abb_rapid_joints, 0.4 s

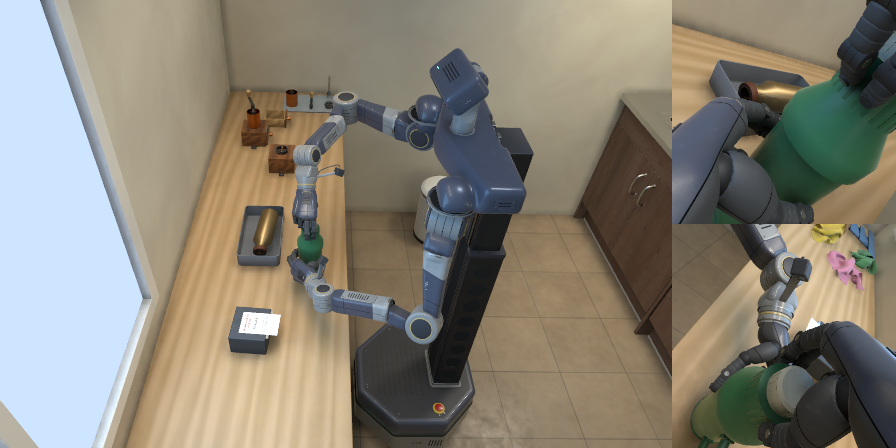R joints 30 86 -93 91 106 -56 -35, 446 7 224, 0 0 -100, 1 100 0, 50, tips 14 12 124, 24 77 125, 6 77 125, -9 40 59, -21 39 53. L joints 65 29 -92 79 108 -47 -12, 448 13 109, -29 -89 -34, -95 31 0, 71, tips 15 -7 125, 24 -92 125, 6 -92 125, -10 -42 57, -22 -41 52. Torso joints 684. Base. Camera 416 1204 1346, -3 -74 -67, -100 1 3
T_ROB_R: MoveAbsJ [30.2,86.1,-92.8,91.0,106.0,-55.6,-35.2], vmax, fine, tool0;
T_ROB_R: g_MoveTo 49.6;
T_ROB_R: Set_thumb [13.6,12.2,124.3];
T_ROB_R: Set_index [24.4,76.5,125.2];
T_ROB_R: Set_middle [5.6,77.1,124.9];
T_ROB_R: Set_ring [-9.4,40.3,59.1];
T_ROB_R: Set_little [-21.0,39.4,53.4];
T_ROB_L: MoveAbsJ [65.5,29.2,-91.7,79.2,107.5,-47.5,-11.7], vmax, fine, tool0;
T_ROB_L: g_MoveTo 70.7;
T_ROB_L: Set_thumb [14.6,-6.5,124.8];
T_ROB_L: Set_index [23.7,-92.3,125.5];
T_ROB_L: Set_middle [5.9,-92.1,125.3];
T_ROB_L: Set_ring [-10.4,-42.1,56.6];
T_ROB_L: Set_little [-21.9,-41.4,51.5];
Set_torso [683.9];
Set_base [0.0,0.0,0.0];

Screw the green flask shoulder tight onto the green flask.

T_ROB_R: MoveAbsJ [30.5,99.1,-104.3,104.2,82.0,-38.7,22.0], vmax, fine, tool0;
T_ROB_R: g_MoveTo 34.7;
T_ROB_R: Set_thumb [19.3,55.0,112.0];
T_ROB_R: Set_index [22.1,55.2,120.2];
T_ROB_R: Set_middle [5.3,55.6,118.0];
T_ROB_R: Set_ring [-10.4,41.3,56.8];
T_ROB_R: Set_little [-20.9,40.3,52.0];
T_ROB_L: MoveAbsJ [65.6,29.2,-91.7,79.3,107.5,-47.4,-11.6], vmax, fine, tool0;
T_ROB_L: g_MoveTo 56.1;
T_ROB_L: Set_thumb [17.7,-49.1,115.6];
T_ROB_L: Set_index [22.5,-70.6,124.8];
T_ROB_L: Set_middle [6.1,-71.4,122.3];
T_ROB_L: Set_ring [-10.6,-42.4,56.4];
T_ROB_L: Set_little [-21.1,-40.5,52.2];
Set_base [-0.1,0.0,0.0];
